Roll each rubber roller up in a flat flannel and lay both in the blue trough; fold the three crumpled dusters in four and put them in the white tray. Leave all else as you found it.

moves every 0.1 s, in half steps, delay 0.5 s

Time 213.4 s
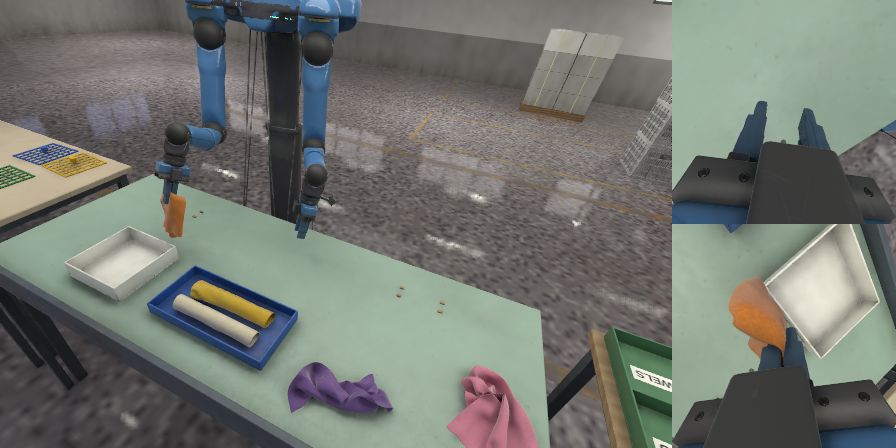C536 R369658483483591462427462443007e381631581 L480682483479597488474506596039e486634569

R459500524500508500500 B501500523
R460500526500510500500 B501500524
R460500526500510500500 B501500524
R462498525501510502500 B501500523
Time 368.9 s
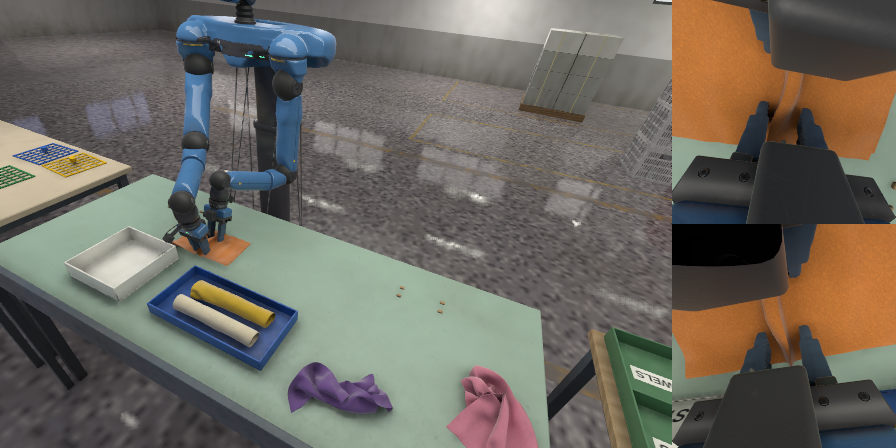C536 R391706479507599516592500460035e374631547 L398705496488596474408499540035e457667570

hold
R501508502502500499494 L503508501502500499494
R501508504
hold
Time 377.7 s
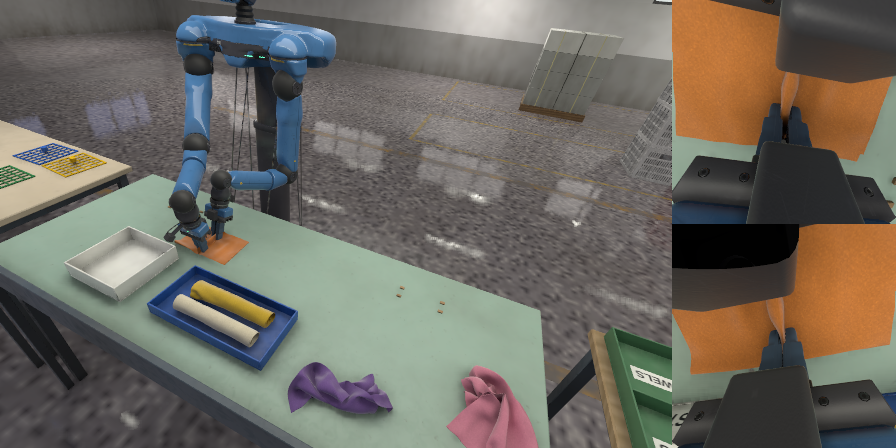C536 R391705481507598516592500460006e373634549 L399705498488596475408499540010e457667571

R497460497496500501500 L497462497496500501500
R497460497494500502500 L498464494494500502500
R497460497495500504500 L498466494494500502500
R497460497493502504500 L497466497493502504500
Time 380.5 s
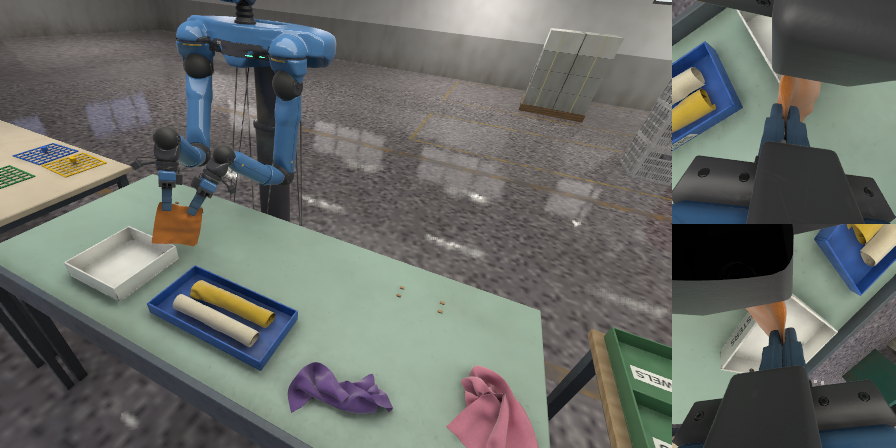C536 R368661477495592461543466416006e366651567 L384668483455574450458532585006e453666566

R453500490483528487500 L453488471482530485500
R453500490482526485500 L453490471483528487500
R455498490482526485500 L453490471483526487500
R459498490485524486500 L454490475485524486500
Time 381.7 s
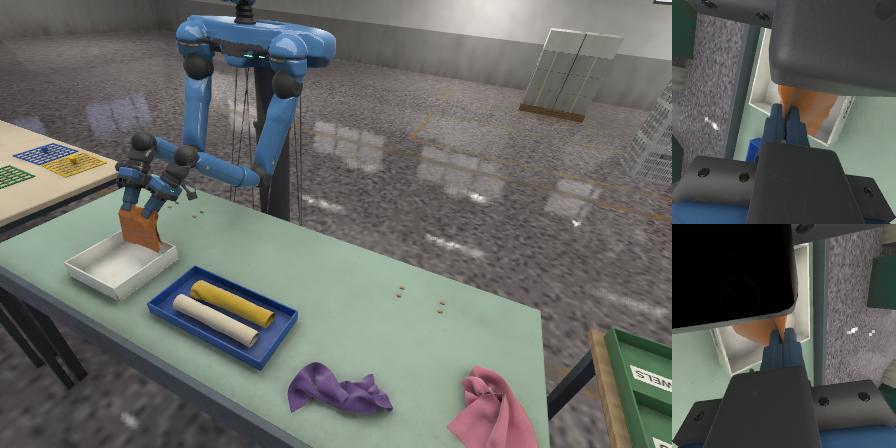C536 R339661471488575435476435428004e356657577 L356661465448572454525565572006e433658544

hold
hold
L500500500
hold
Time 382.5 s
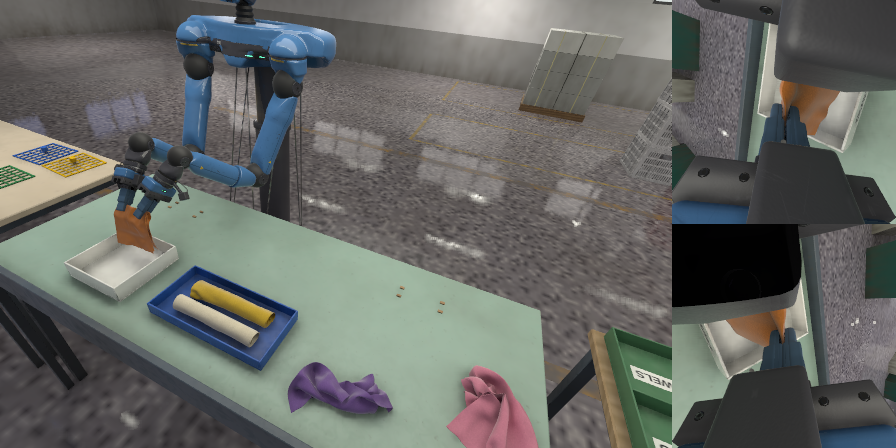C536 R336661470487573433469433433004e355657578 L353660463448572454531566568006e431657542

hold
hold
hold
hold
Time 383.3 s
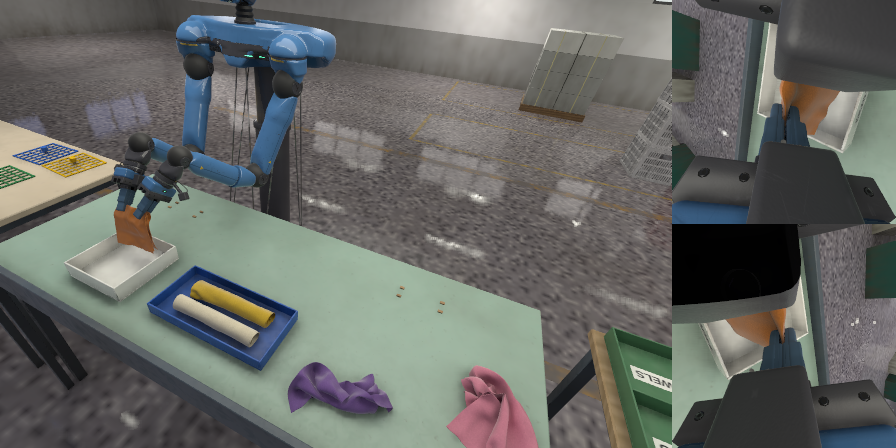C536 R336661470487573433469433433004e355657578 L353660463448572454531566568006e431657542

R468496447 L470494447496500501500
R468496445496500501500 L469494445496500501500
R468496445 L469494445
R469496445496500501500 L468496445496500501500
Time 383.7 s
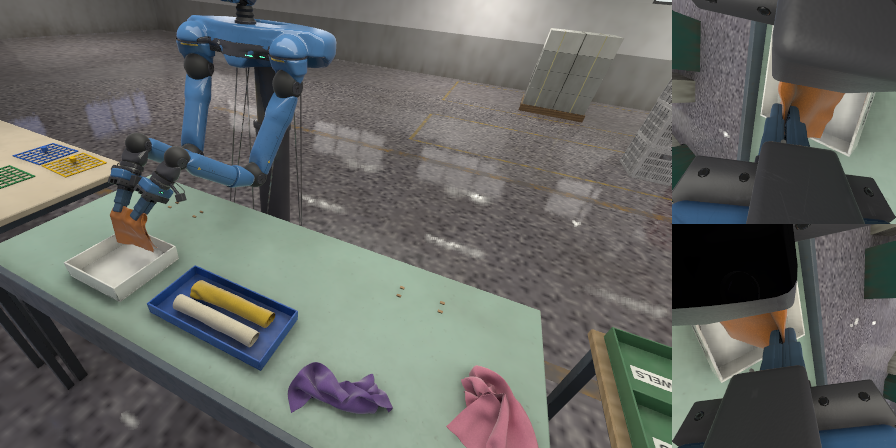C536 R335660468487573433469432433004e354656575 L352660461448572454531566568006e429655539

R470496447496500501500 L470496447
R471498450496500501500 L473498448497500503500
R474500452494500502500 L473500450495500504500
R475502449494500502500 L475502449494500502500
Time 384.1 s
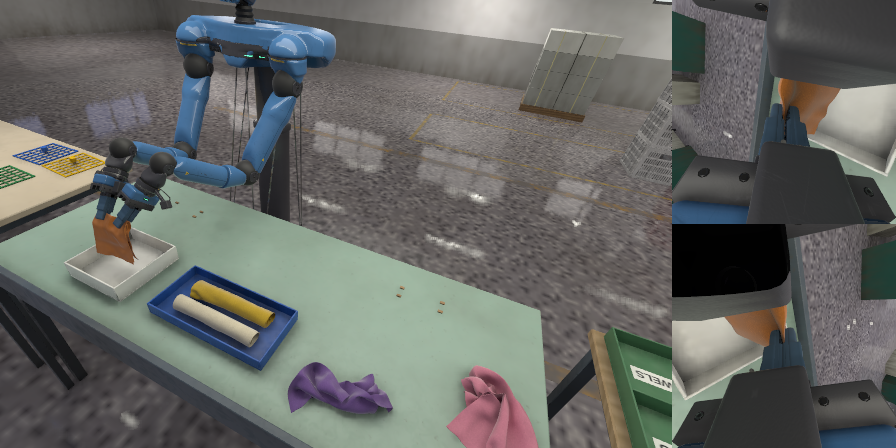C536 R327660455487572431469431434004e350650567 L344660447447571453531568566006e423649531

R474506447493502504500 L475506449492498502500
R474510447493502504500 L474510447493498504500
R476514453492500502500 L476514451493500504500
R478516459492500502500 L479514456492500502500
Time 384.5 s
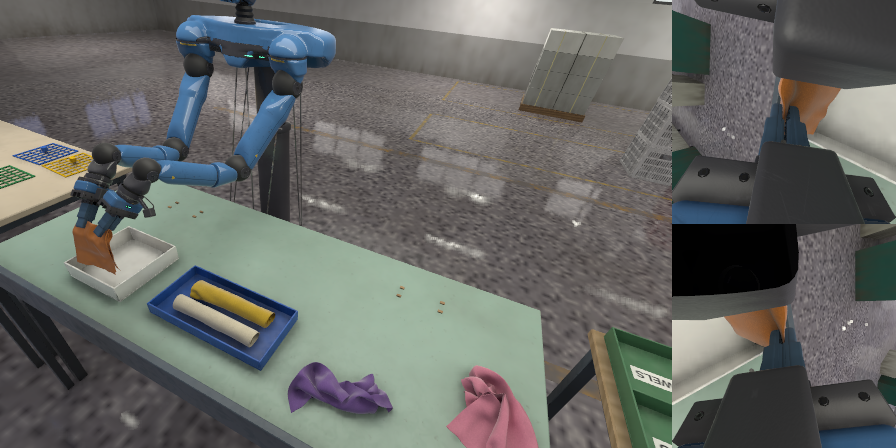C536 R321660443486570430470430435004e347643558 L337659435446569452531570565006e418640523

R484518470 L486518471494500502500
R490518482496500501500 L490518482
R496522495 L496522493498500501500
R500526500 L500524500
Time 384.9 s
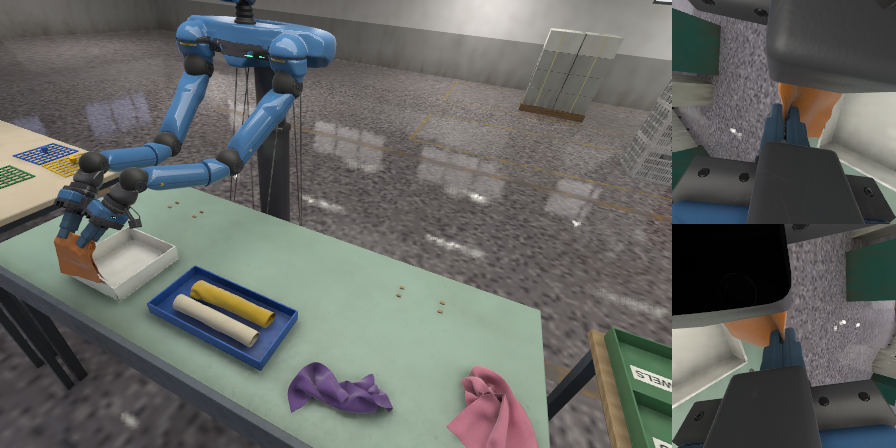C536 R315661432484567427471427438004e344634550 L332661425445566448529573562006e414631516

R503530503 L503530503
R504534505 L501532504
R502536506 L502534506
R502534506 L502534508
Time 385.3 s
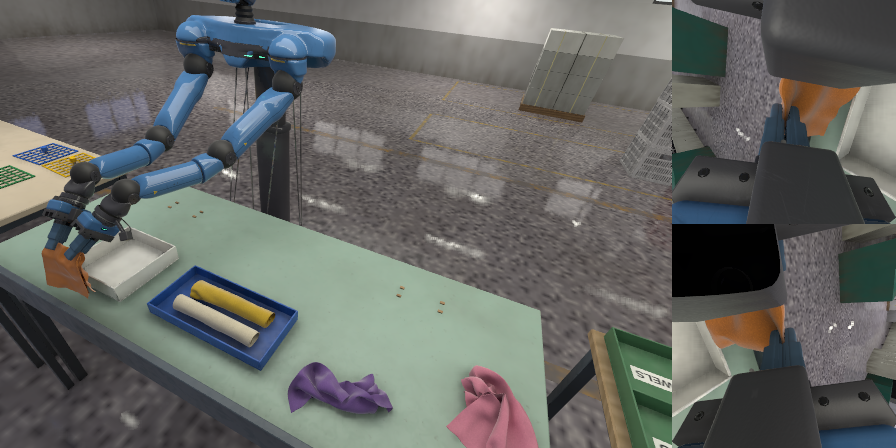C536 R311665424484564425473424442004e342627545 L328665416444563446528576559006e410621511

R503528510 L505530509
R506524511 L505524509
R506518513 L506518513
R507516516502500499500 L507514516502500499500
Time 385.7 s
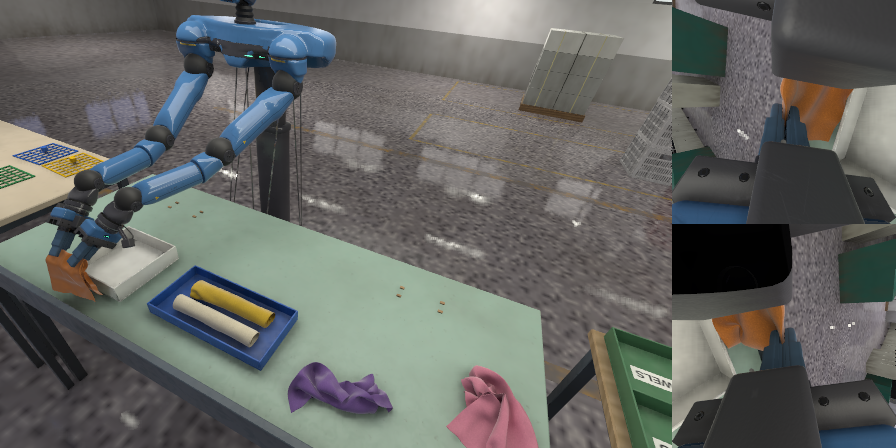C536 R311671424484563424473423442004e342627545 L328671416444562446527576559006e410620510

R511512520504500499500 L509514522504500499500
R512510523506500498500 L510510524506500498500
R513510527506500498500 L513510527505500496500
R514510529505500496500 L514508529505500496500
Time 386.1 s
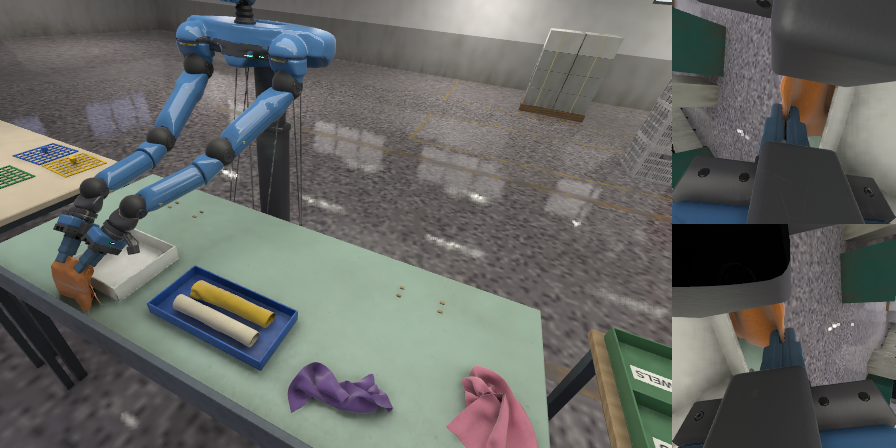C536 R312679426484563424473423442004e342629546 L329679418444563446528576559006e410620511

R514510529505500496500 L514510529506500498500
R513512527508500498500 L513512527506500498500
R512516523508500498500 L512516523505500496500
R511518522505500496500 L509518522505500496500
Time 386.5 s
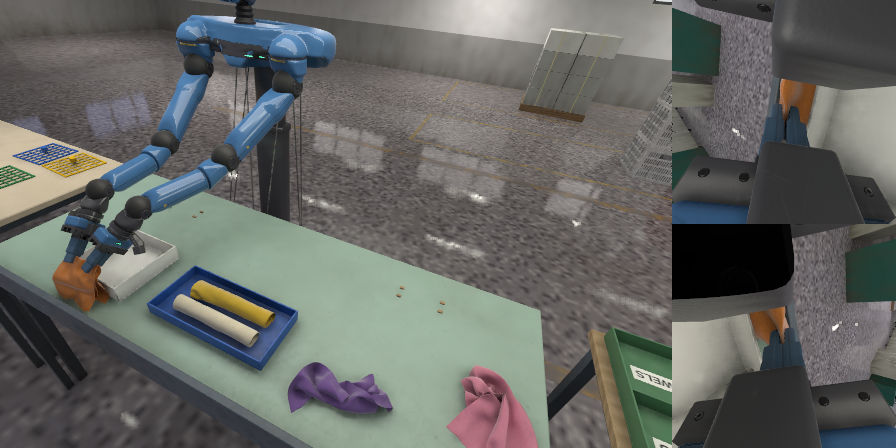C536 R314682430484565426472425440004e343634550 L331682423445565447528574561006e412628515

R509522520503500497500 L509522520506500498500
R509524520504500499500 L511524520506500498500
R509524520506500498500 L511524520506500498500
R511524520505500496500 L509524520506502498500
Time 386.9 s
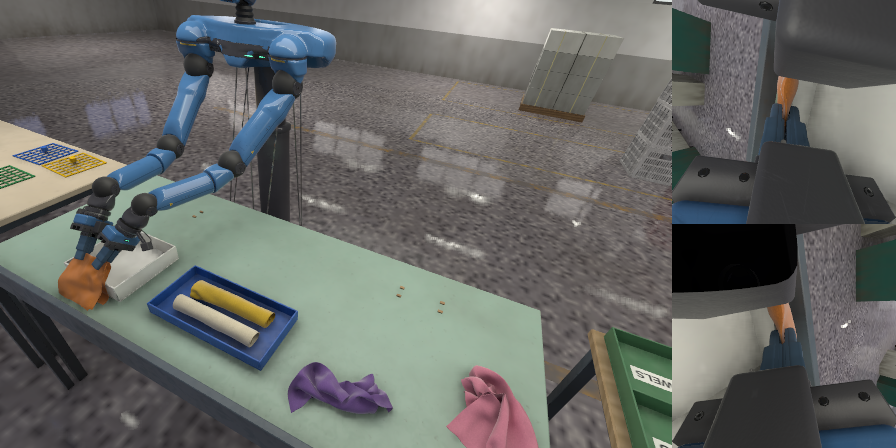C536 R317685436486569429471429436004e345640555 L334684429446568450530571564006e416636520

R511522520505500496500 L509522520506502498500
R509520520506500498500 L511520520505500496500
R509516522506500498500 L511518522505500496500
R512518523507500496500 L510516524506500498500
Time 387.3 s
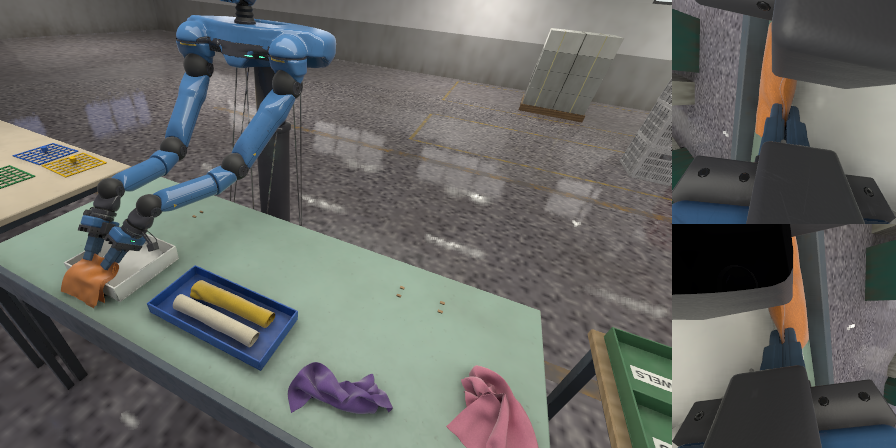C536 R319689440487572431469431434004e346643559 L335688433447571453531568567006e417639522

R512516523507502496500 L510514524508500498500
R509512522506502498500 L512514523507500496500
R509512520506500498500 L511512520505500496500
R507510516 L507508515504500499500
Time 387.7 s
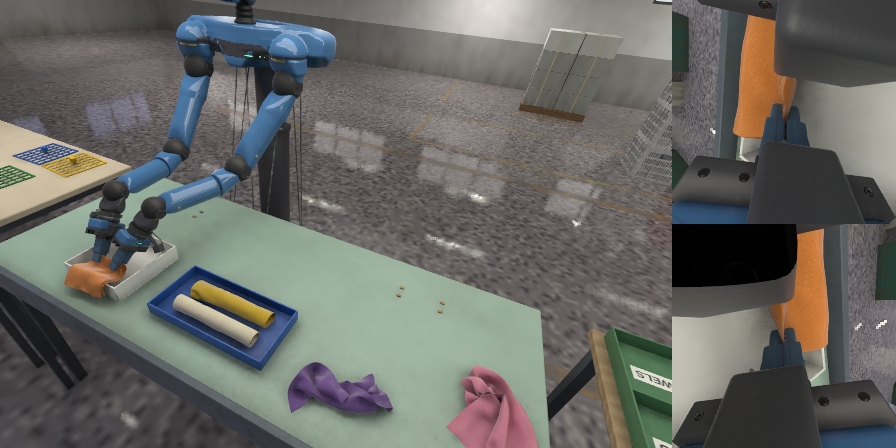C536 R321694445489575435468435431004e347645561 L338694438449574456533564570006e419642525

R503504510502500499500 L503504510
hold
hold
R500500500
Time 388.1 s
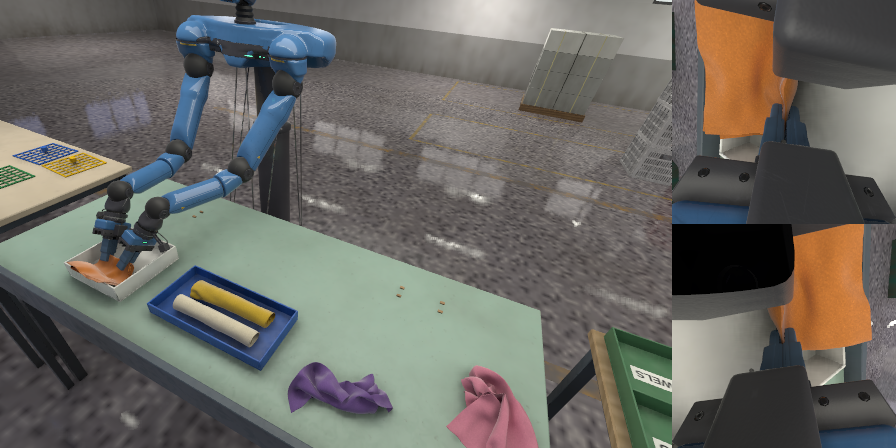C536 R323698450490578438466439428004e348648564 L340697442450577460534560572006e421645527

hold
L500500500
R500490500 L500492500
R499476498498500501500 L499476498498500501500
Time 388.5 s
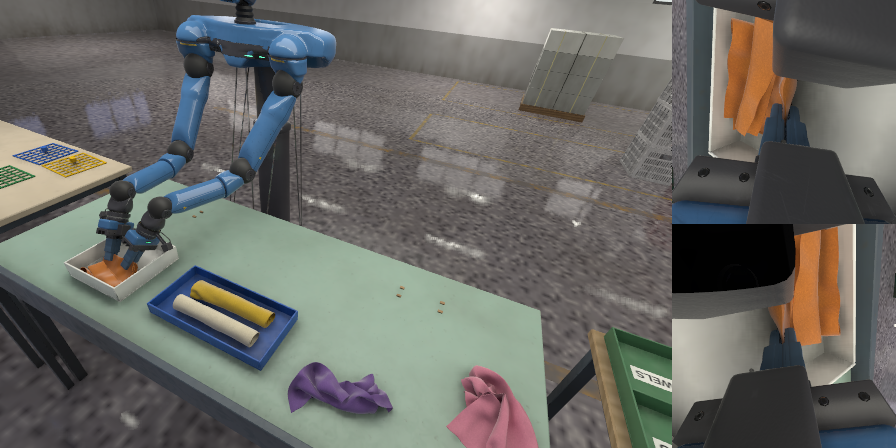C536 R324699453490580440466441427004e349649566 L341699445451578461534558574006e422646529

R499466496496500501500 L499464496496500501500
R498460494496500501500 L498458494496500501500
R496458493496500501500 L495458491496500501500
R494458487496500501500 L494460487496500501500
R492460482496500501500 L493460484497500503500
R491460478496500501500 L491462480497500503500
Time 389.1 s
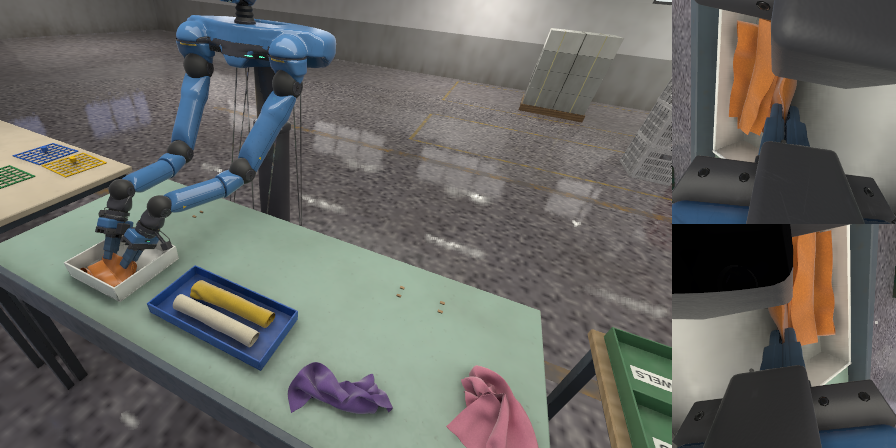C536 R324697452490579440466440427004e349649566 L341697445451578461534559573006e422646529

R491464478496500501500 L489466478
R492472482 L491470480498500501500
R494480487 L494480487
R496490495 L498490494498500501500
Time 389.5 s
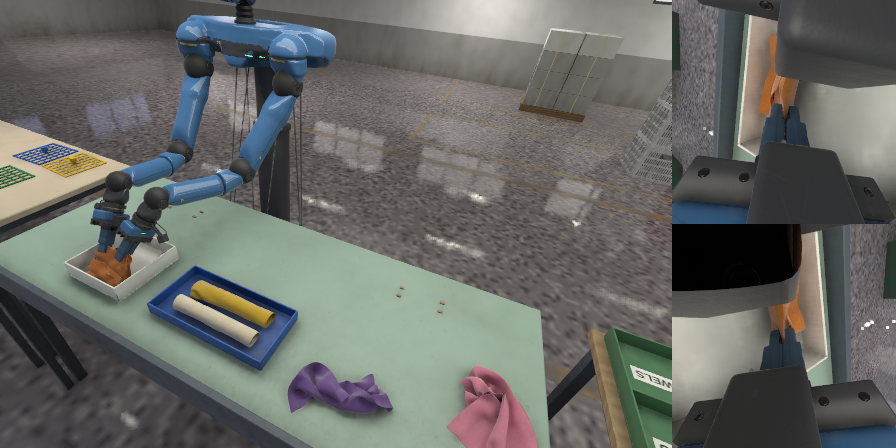C536 R323688450490577437467438429004e348648565 L340688443450576458534561571006e421646528

L500496500
hold
hold
hold
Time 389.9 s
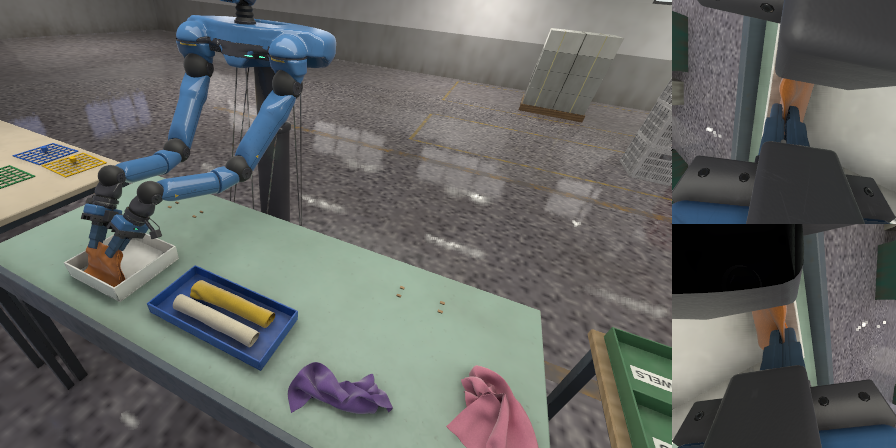C536 R321680446489576435468436430004e347645561 L338680438449574457533563570006e419642525

hold
R505508509 L505508509
R510518518 L508518518502500499500
R512522525502500499500 L511522526504500499500
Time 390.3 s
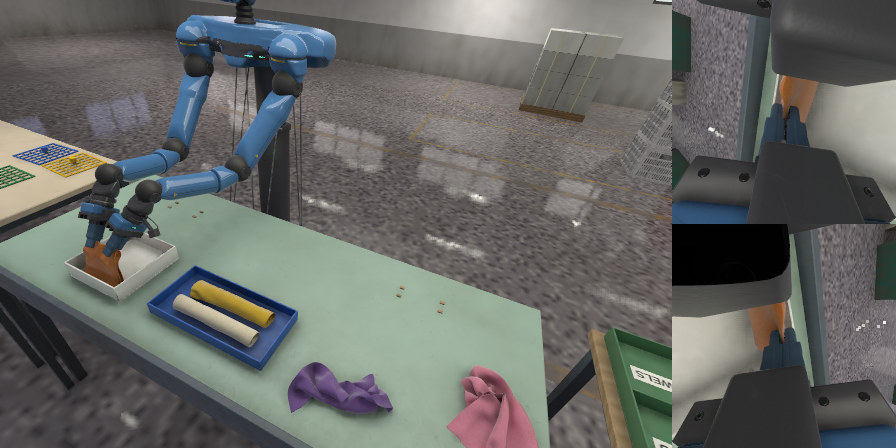C536 R321679445489576435468436430004e347644560 L338679438449574456533564570006e419642524

R511524528504500499500 L513524527503500497500
R511524526504500499500 L512526525
R512524523 L510524524504500499500
R511524522504502499500 L509522522
R508522518 L511522520504500499500
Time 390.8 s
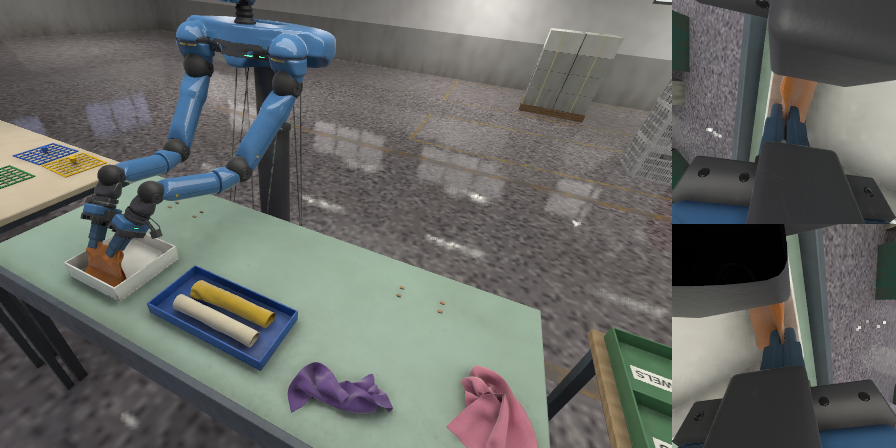C536 R322681447489576435468436430004e347646562 L339681439449574457533563570006e420643526

R507520516501500497500 L507520516
R507520516501500497500 L507518516502500499500
R505518515504500499500 L507518516
R507518515 L507518515504500499500
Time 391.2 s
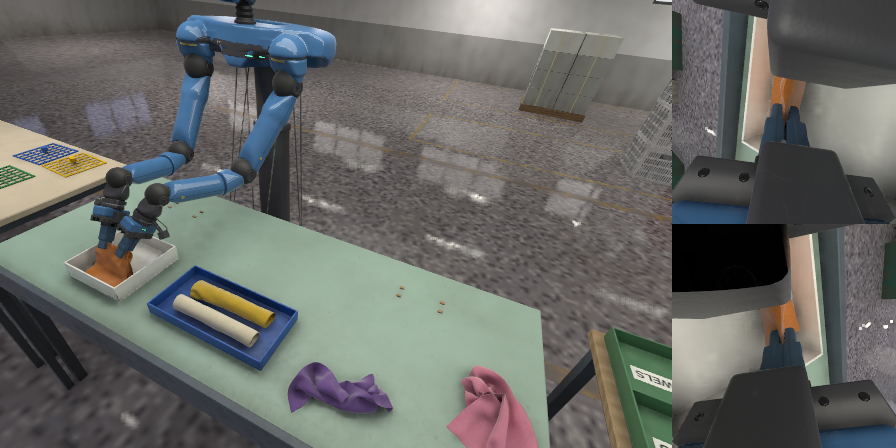C536 R324687453490577437467438429004e349650567 L341686445450576458533561572006e422647530

R507518515502500499500 L507518515
R507516515 L506516513
R507514515 L506514513
R507514515 L507514515
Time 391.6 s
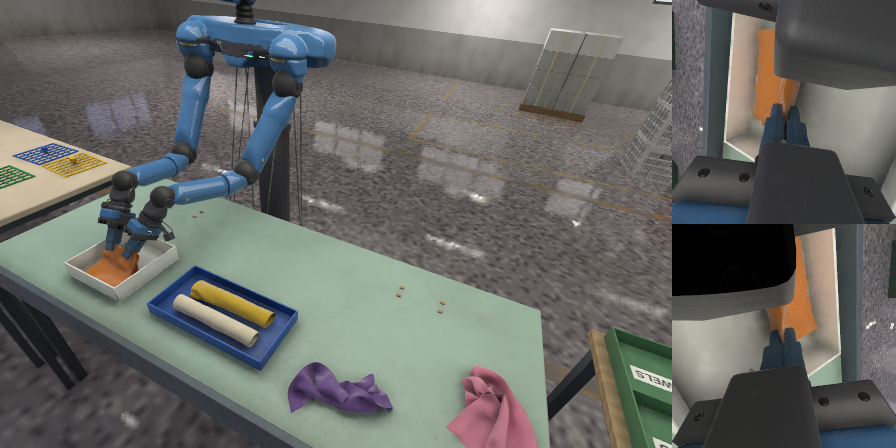C536 R326691456490578439466439428004e350652570 L343691449450577460534560573006e424650533

R506514513 L507514515
R506514513 L506514513
R506512511 L506512511
R505508509 L505508509
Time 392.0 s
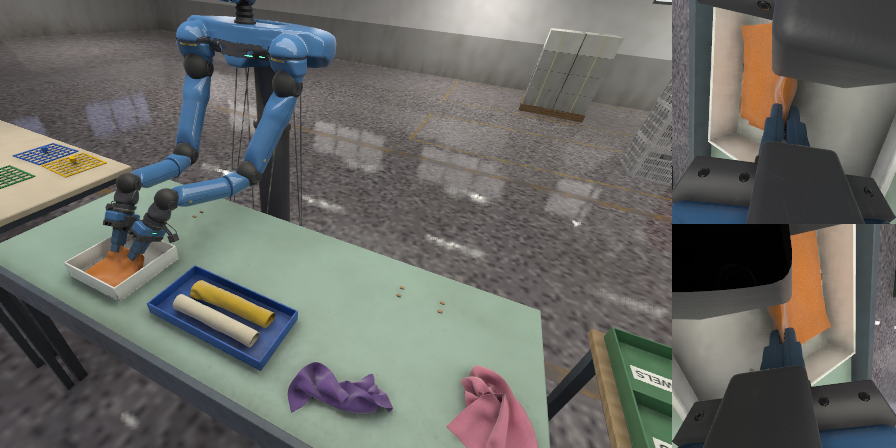C536 R328696460491579440466441427004e351654573 L344695452451578461534558574006e426652535

hold
L501500502
R500500500
hold
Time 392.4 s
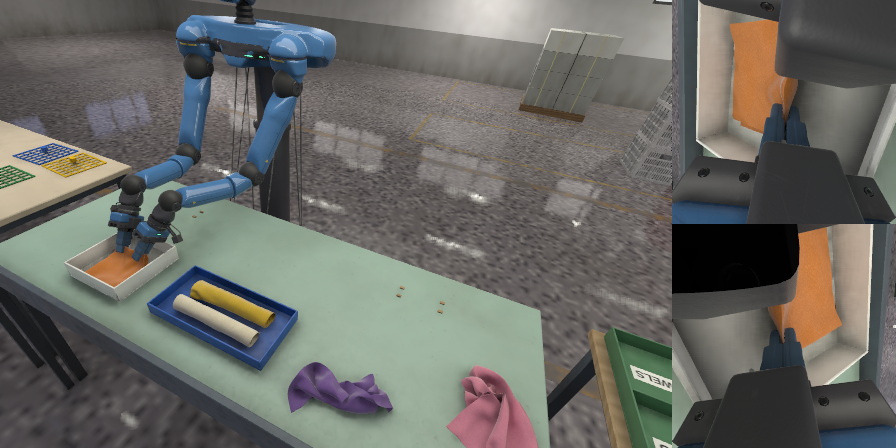C536 R329698462491579440466441427004e352656576 L346698455451578461534558574006e428654538

L500500500
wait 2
R501500504 L501500504
R505500509 L505500509
R506500511 L506500511
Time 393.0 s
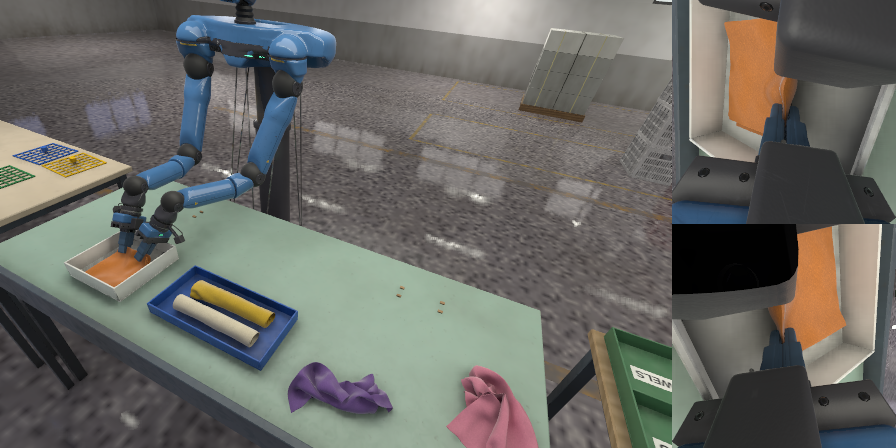C536 R330700464491579440466441427004e352656577 L346700456451578461534558574006e429654539

R505498509500500500510 L503500510
R502498506500500500504 L502498506
R501498502500500500514 L501498504500500500511
R501498502
R501498502500500500512 L500498500500500500520
R501498502 L501496502
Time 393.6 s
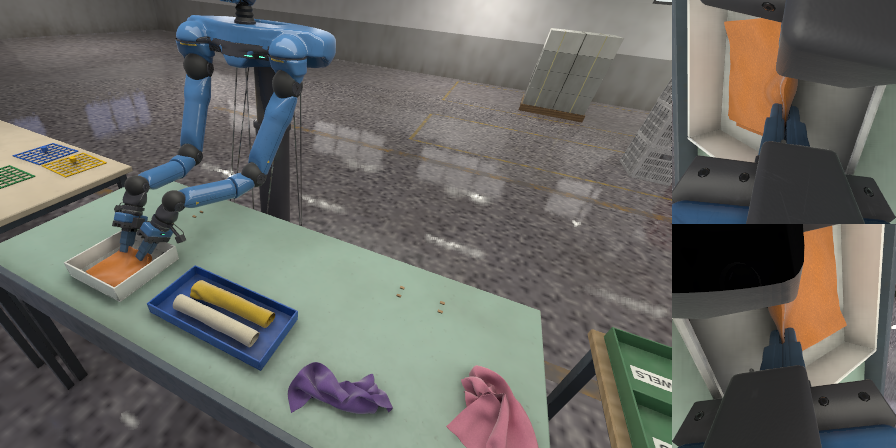C536 R330700465491579440466441427004e353657578 L347700458451578461534558574006e429655540

R501496502500500500522 L501494502500500500510
R501494504 L501494504
R504492505 L504492505
R504490507 L504490507
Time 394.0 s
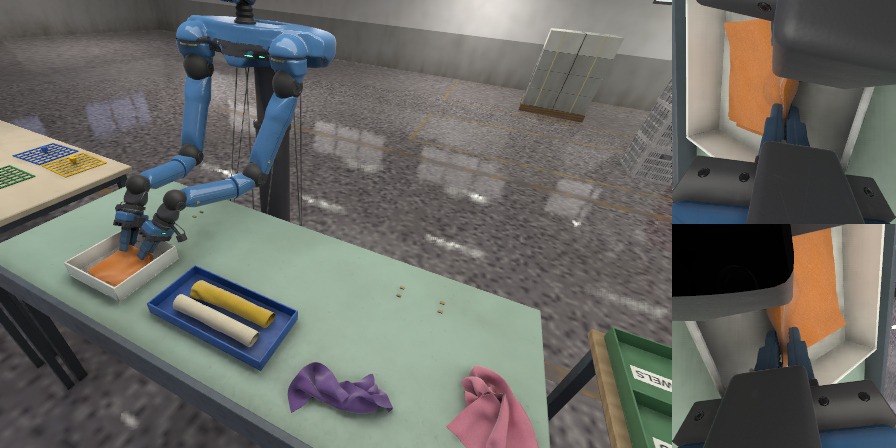C536 R331700466491579440466441427006e353658579 L347700459451578461534558574006e430656541

R505486509 L505488509
R506484511 L506486511
R506482513 L506484513
R507482515 L505480515
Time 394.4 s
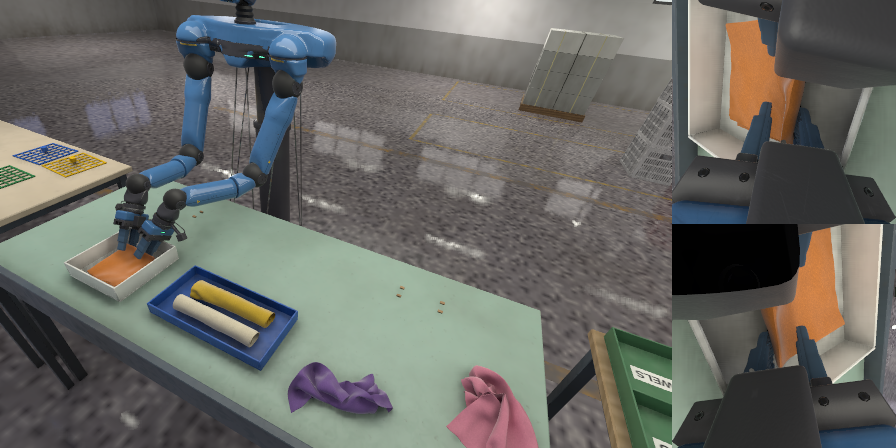C536 R331699466491579440466441427029e353658580 L348699459451578461534558574029e430656541

R507478516 L507478516
R507474516 L507474516
R507468515 L507468515
R506454513504500499500 L506452513503502497500
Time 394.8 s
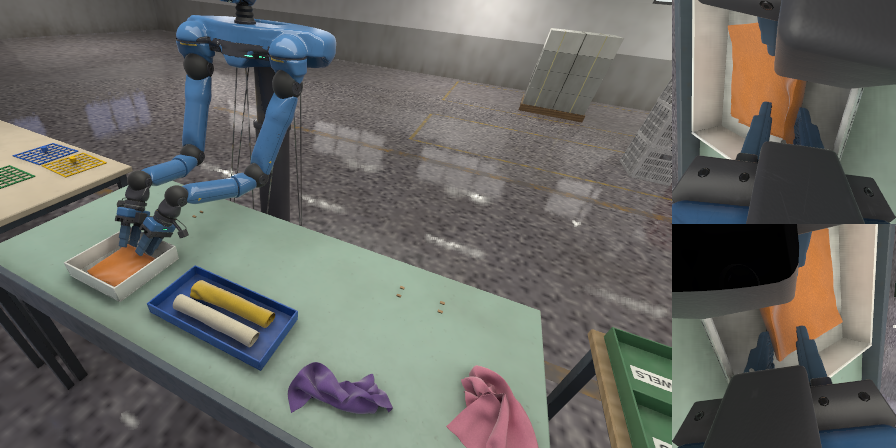C536 R332696468491579440466441427029e354659581 L349696461451578461534558574029e431657542

R506438513507500496500 L506436513507502496500
R506420511511500494500 L506420511511500494500
R506412511515500493500 L506414511513500494500
R505420509515500493500 L505420509513500494500
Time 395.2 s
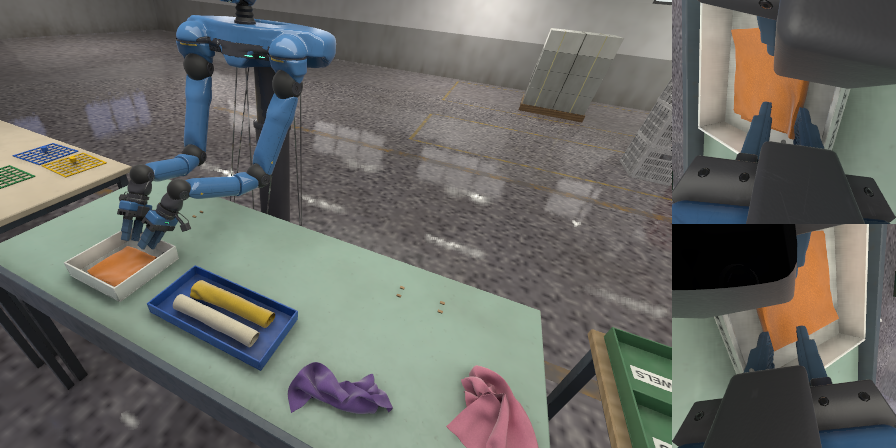C536 R333692471491579440466441427029e354660584 L350692464451578461534558574029e433658545

R502434508511500494500 L504434507511500494500
R501462504508500498500 L501462504508500498500
R501488502 L501488502
hold
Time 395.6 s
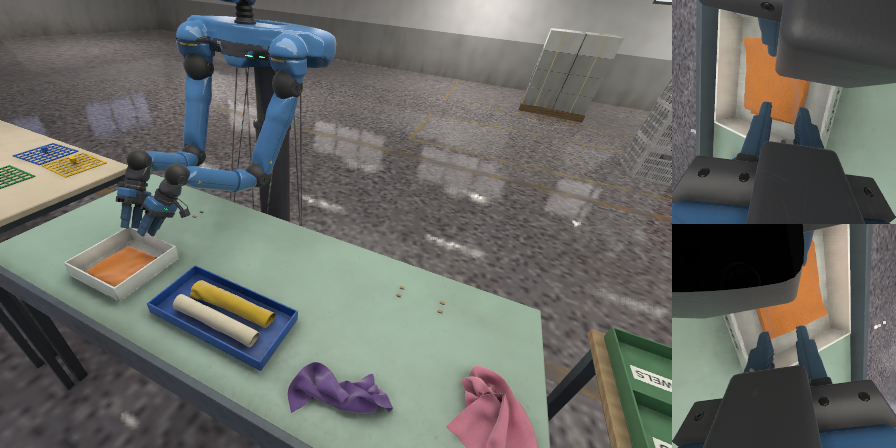C536 R335678475492582444465445424029e354658581 L352678467453581465536554576029e431657543

hold
R498494520496498493500 L532506488495500497500
R496488539493496484503 L566512476491500497500
R495486548494496481500 L580514474491498497500
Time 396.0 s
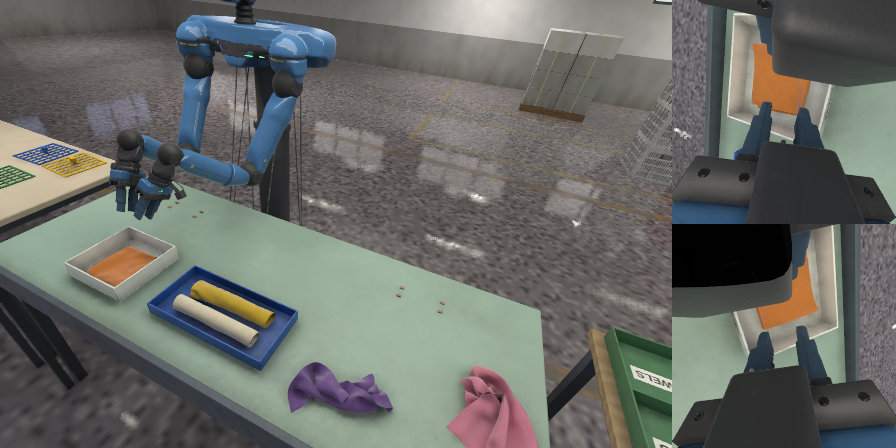C536 R335664476496587451463453420029e352654573 L352664469456585471538547580029e426653537

R495484548494496481500 L580512474491498497500
R494486546494496481500 L579514472491500497500
R493486544494496483500 L577516473491500497503
R494488546494496483500 L577514473491500497500
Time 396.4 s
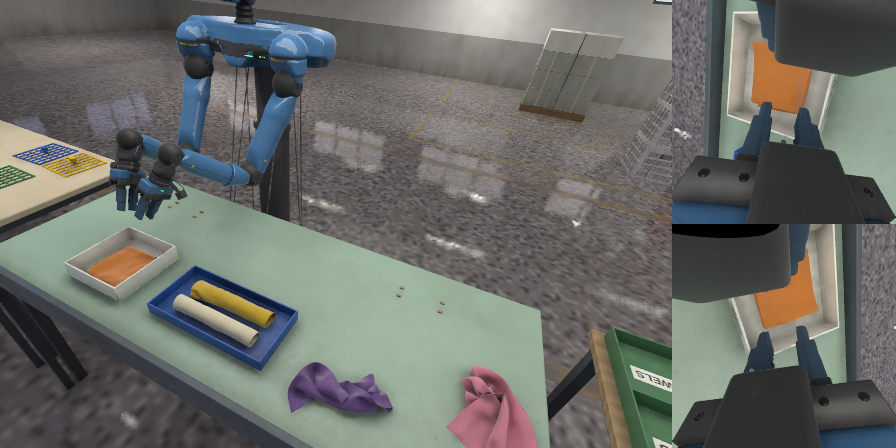C536 R335664478498586450462453420029e352655574 L355665468456585470538547580029e427653537

R494486546492496482500 L579514472491500497500
R494486546492498482500 L579514472491498497500
R495486548494496481503 L577514473489498497500
R494484546494496481500 L577514473489498497500
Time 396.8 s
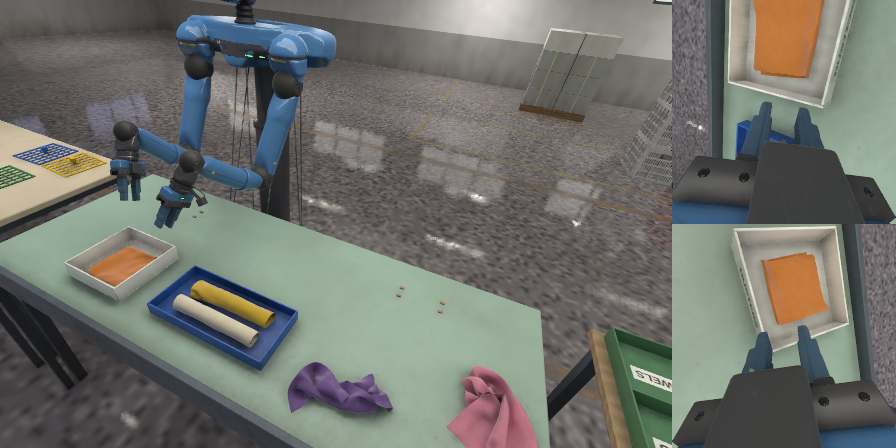C536 R334661488512583445458454422032e349658582 L373668462458584464539552576029e437658540

R494484546494496481500 L577514473490498495500
R494486546494496483500 L577512473490500495500
R494486546494496483503 L577514473491500497500
R494484546494496481500 L579514472491498497500
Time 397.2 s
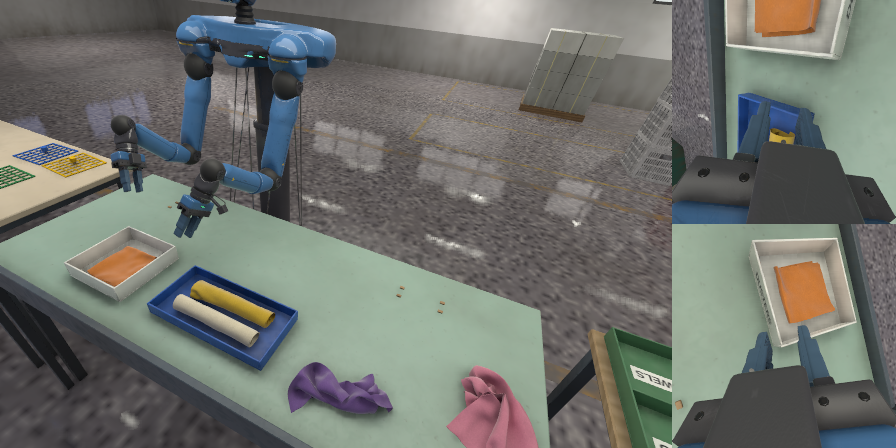C536 R333658499524577441453456423032e347661590 L390671455460582458540556572032e445661543

R493486544494496483500 L574514476491498497500
R496492527497498490500 L544508486
R498498507499498496500 L513502494
R500500500
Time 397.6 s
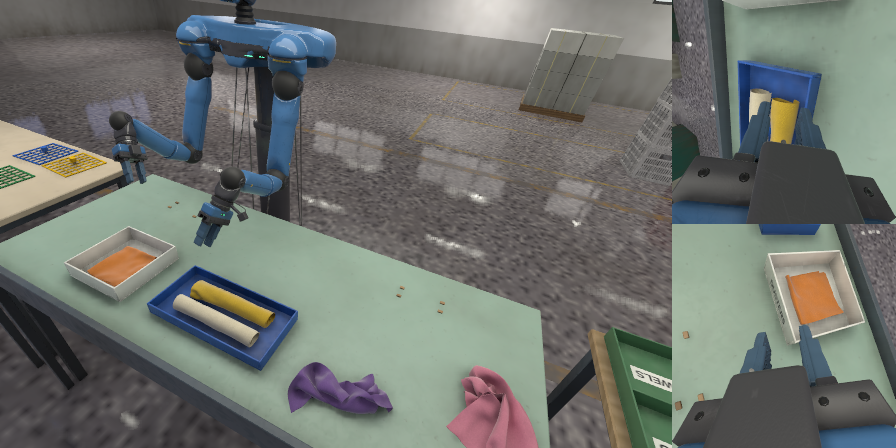C536 R331654509536570439450459424035e346663596 L408674449463579451541561568032e451663547

R499500498500500500500
hold
L501498502
B500501500
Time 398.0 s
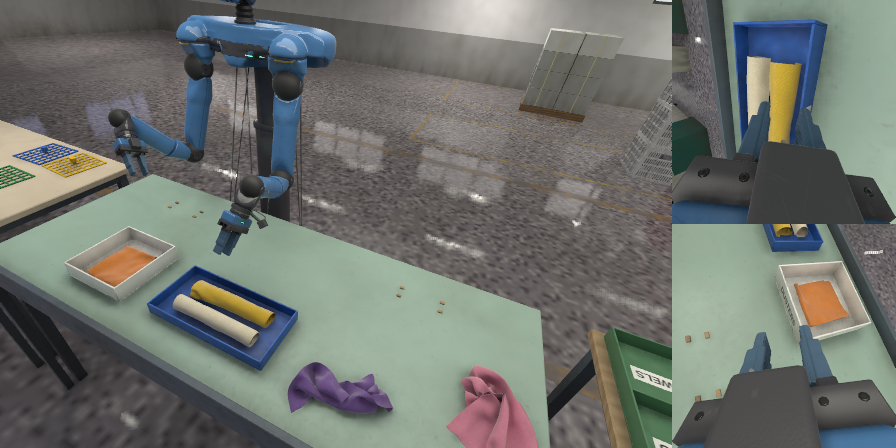C536 R330652517545563437447462424036e346664601 L422677445464577447541564565032e455663548

B500505500
B500512500
B500518500
B500524500
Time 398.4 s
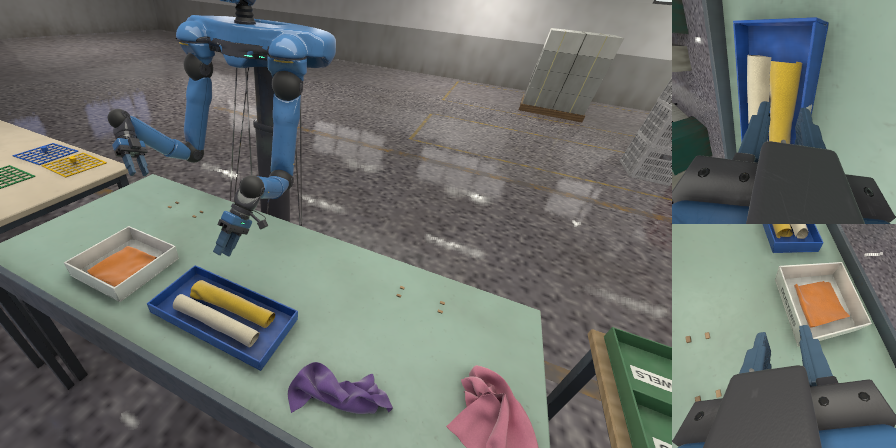C536 R330652517546563437447462424036e346664601 L422677444465577446541564564032e455663548

B500529500
B500535500
B500540500
B500544500
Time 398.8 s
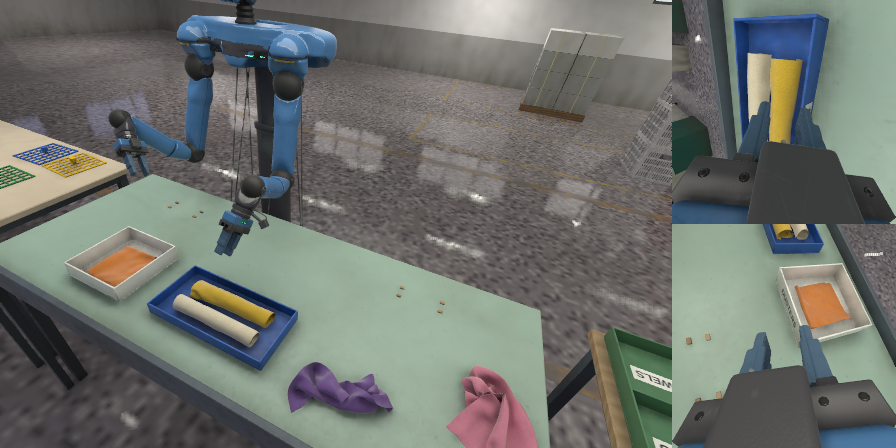C536 R331652517546562437447462424036e348664600 L424677444465577446542564564032e457663547

B500548500
B500552500
B500555500
B500558500
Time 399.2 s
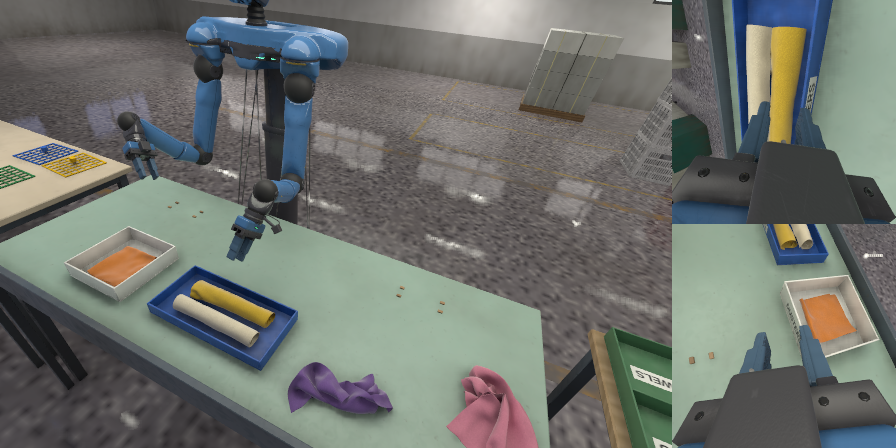C536 R343651511546563437447462424036e359664595 L436677438465577446541564564032e469663542

B500560500
B500562500
B500563500
B500564500
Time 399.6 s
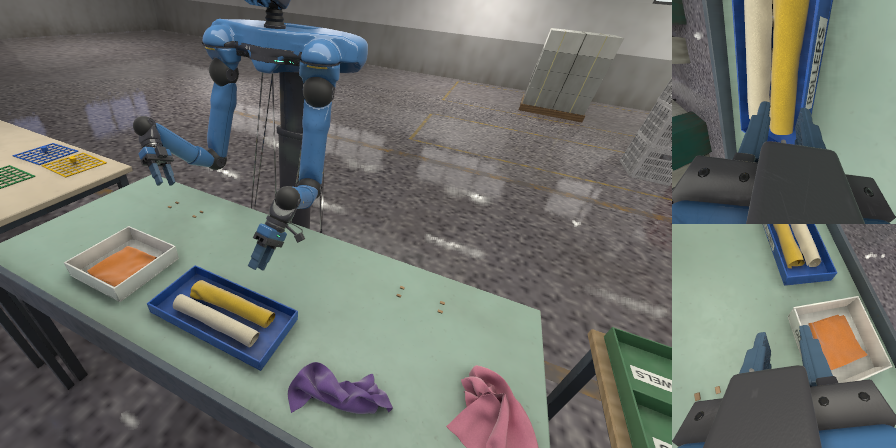C536 R363652502546563437447462424036e379664586 L455677429465577446541564564032e488663533

B500563500
B500562500
B500561500
B500560500
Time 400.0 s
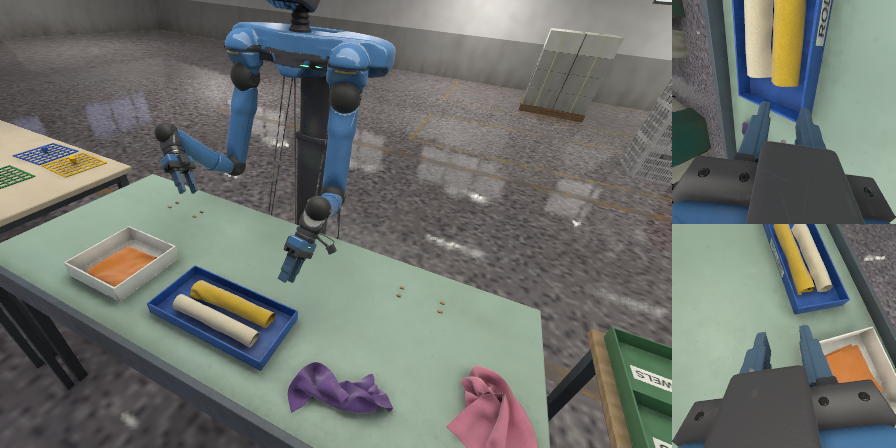C536 R384651493546563437447462424036e403664575 L476677419465577446541564564032e512663522

B500557500
B500554500
B500550500
R499500503 B500546500
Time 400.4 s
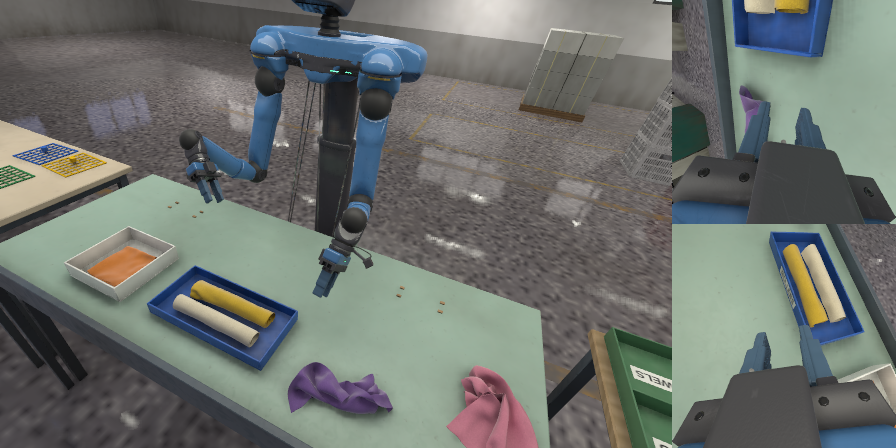C536 R413651479546563437447462424036e428664563 L505677406465577446541564564032e538663510

B500542500
B500537500
B500532500
B500527500
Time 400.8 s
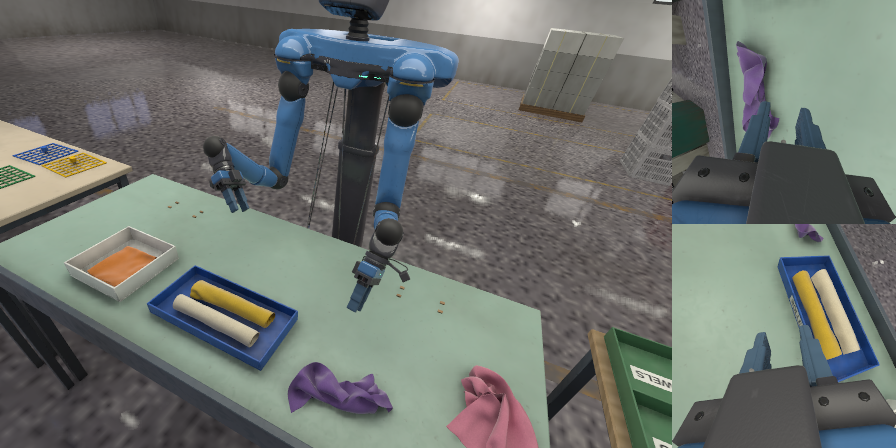C536 R433651469546563437447462424036e452664552 L526677396464577446541564564032e561663499

B500521500
B500515500
B500509500
hold
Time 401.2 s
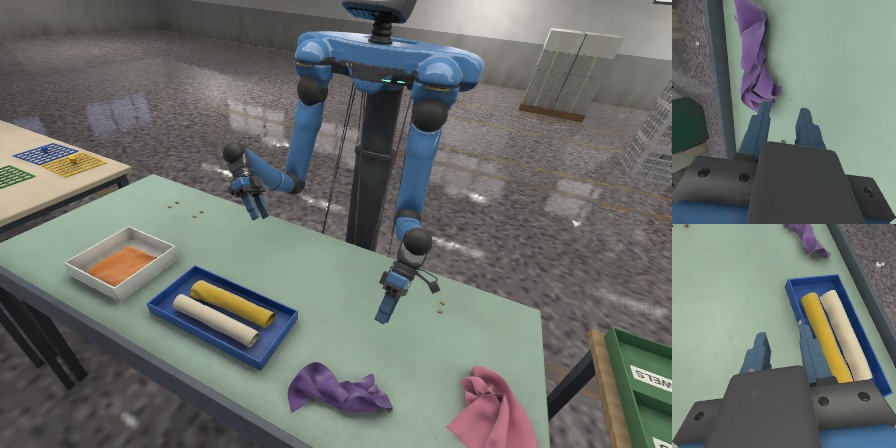C536 R453651460545563437447462424036e469664544 L546677387464577446541564565032e578663491

hold
hold
hold
hold
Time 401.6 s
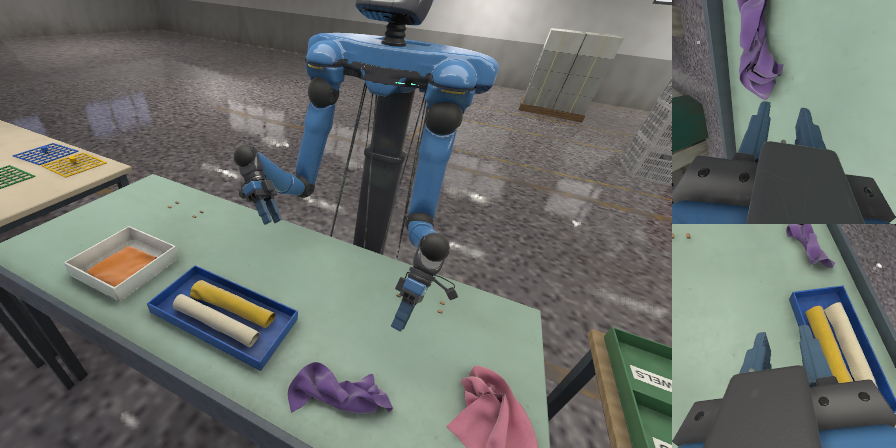C536 R462651456545563437447462424036e478664540 L555677383464577446541564565032e587663487

L503502497
L502508480502500499500
L500514462503502497500
L500518454503502497500
